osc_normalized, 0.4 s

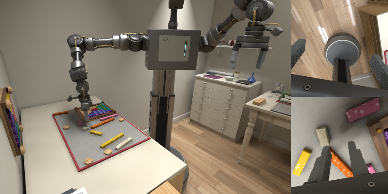R 269 -588 78, 0 0 -100, -96 -28 0, 29. L 589 183 469, 0 0 -100, 0 -100 0, 110. Base. Camera 1198 -325 562, -93 12 -35, 12 99 3

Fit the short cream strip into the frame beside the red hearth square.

[0.158, -0.001, -0.026, 0.001, 0.000, -0.056, 0.47, 0.000, 0.000, 0.000, 0.000, 0.000, 0.000, -1.00, 0.000, 0.000, 0.000]
